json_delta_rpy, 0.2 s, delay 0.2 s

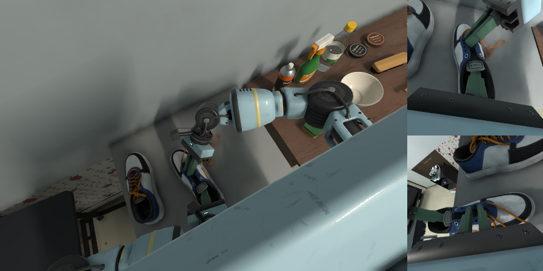R 470 -3 92, -30 69 -65, 93 6 -36, 13. L 373 1 93, 65 -23 -73, -32 -95 2, 0. Base. Camera 307 -37 744, 33 -11 -94, -59 -80 -11

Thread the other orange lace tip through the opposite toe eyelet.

{"right": {"grip": 0.08}}
